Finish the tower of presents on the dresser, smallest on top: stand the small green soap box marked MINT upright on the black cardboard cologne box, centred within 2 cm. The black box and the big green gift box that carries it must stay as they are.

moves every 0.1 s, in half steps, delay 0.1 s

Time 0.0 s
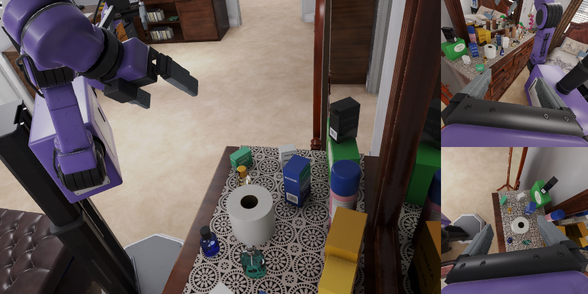C541 R462573372539579547591473470094e396563409 L413582494514535407401498484094e354614587

hold
R504512502498496504500
R511532506495492512500
R518562511490482522500
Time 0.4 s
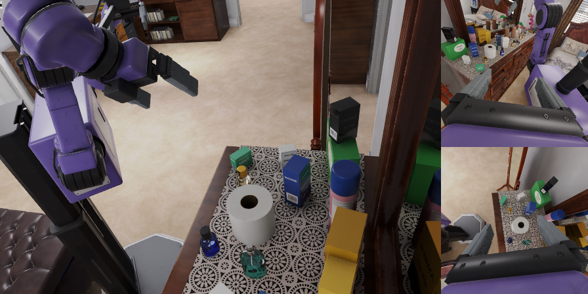C541 R462573372539579547592473470094e396563409 L413582494514535407401498484094e354614587

R524590516485472529500e554516517
R523606517481462533500e565520523
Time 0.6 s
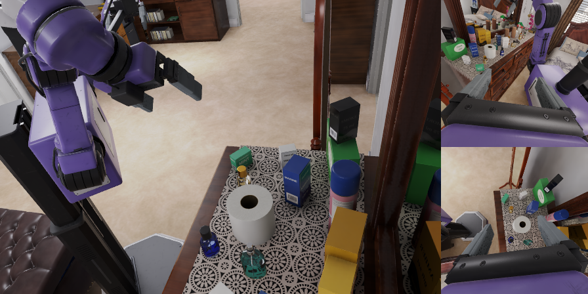C541 R463577373533582547594477474094e398564409 L412582494514535408401498484094e354615587

R518610518479456534500e569524528
R510604518479450531500e558524524
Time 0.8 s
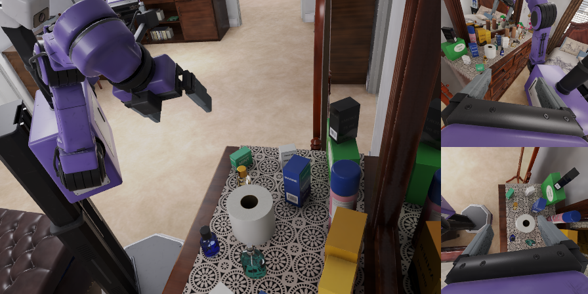C541 R466585375521587545597484484094e403565411 L413582494514535408401498484094e354615587

R502596517481444530500e547522521
R496588514482440526500e541522520
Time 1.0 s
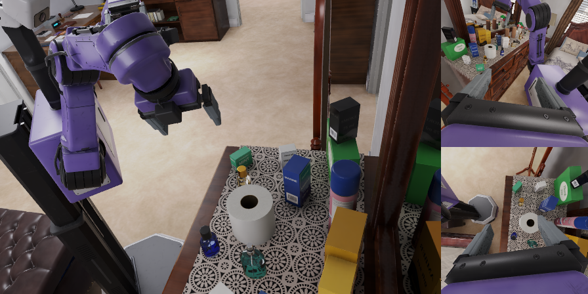C541 R467594376507591542600493498094e408567413 L413582494514535408401498484094e354614587

R492578512485438526500e535520520
R491570511487434525500e535520523
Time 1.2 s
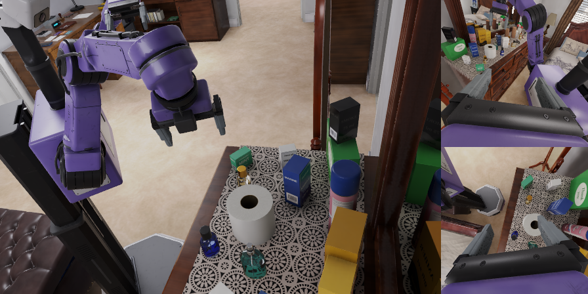C541 R467602377494593537599501514094e411569414 L413582494514535407401498484094e354615587

R491562511491432523500e530518519
R491556511494430524500e528520521
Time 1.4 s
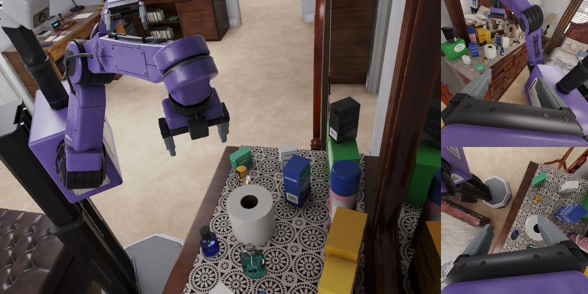C541 R466608378481593532595508531094e414570416 L413582494514535408401498484094e354614587

R492550512497430524500e528522523
R492542512498428523500e523518520
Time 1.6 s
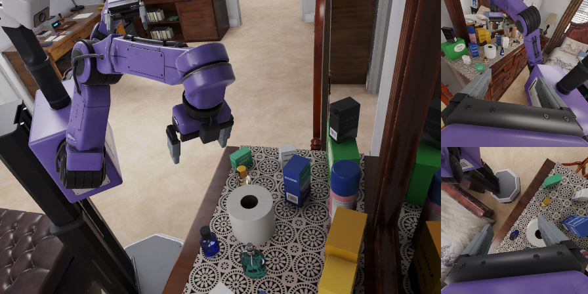C541 R465612379470592525586515549094e417572418 L413582494514535407401498484094e354614587

R495538512503426521500
R499532514504424523500
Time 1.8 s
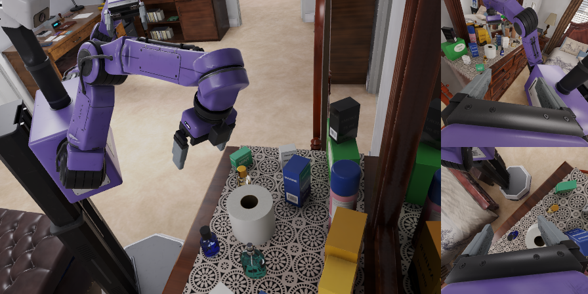C541 R465616380459590517574521564094e419574420 L413582494514535408401498484094e354614587

R500530516508424525500e517518523
R504526520509424526500e511514519
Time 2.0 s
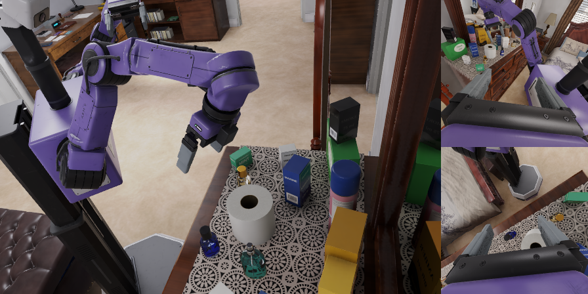C541 R464619381451587509557524578094e420575422 L413582494514535407401498484094e354615587

R505524522511424525500e507512520
R508522525511424525500
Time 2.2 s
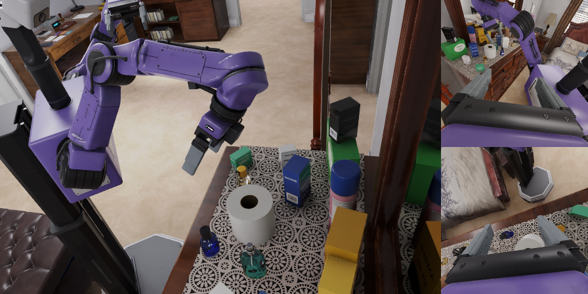C541 R464621383444583500537526589094e422576423 L413582494514535407401498484094e354615587

R511520528511424525496
R514520535512424526500
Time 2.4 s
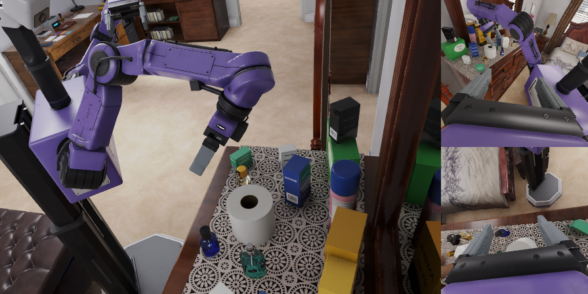C541 R465623384440579490516524596094e422577425 L413582494514535408401498484094e354615587

R517520538512424526500
R519520544512424526500e489498518
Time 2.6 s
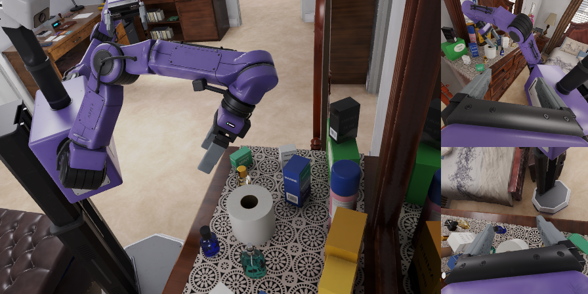C541 R466625387437575479493522597090e422579428 L413582494514535407401498484094e354615587

R519520547511424525500e482492513
R522522553510424523500e477488510
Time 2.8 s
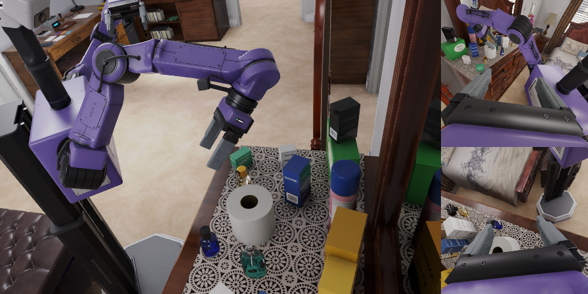C541 R468627390438571468471517594090e421579430 L413582494514535407401498484094e354615587

R520524557508424519500e474484501
R521526561509424516500e472482498
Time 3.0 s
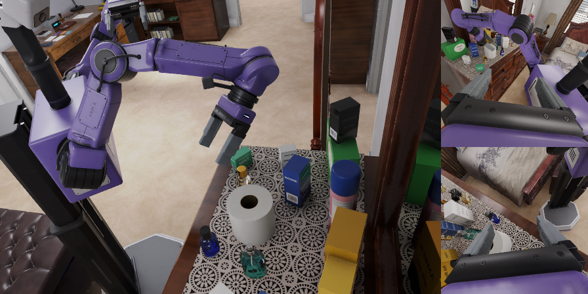C541 R469628394441568457451512586090e420578431 L413582494514535407401498484094e354614587

R521526564509426513500e471480494
R519528565508426512500e473478484
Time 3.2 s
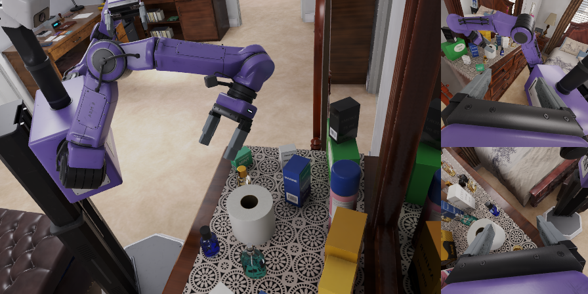C541 R471631400450566444429506571090e416576431 L413582494514535407401498484094e354615587

R518530567507428508500e474478482
R518532567507428505500e473478481
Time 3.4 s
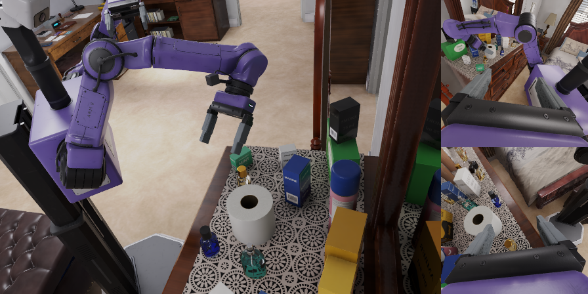C541 R473633404457566438419503559090e415575430 L413582494514535407401498484094e354615587

R518532567507430502500
R516534565508430501500
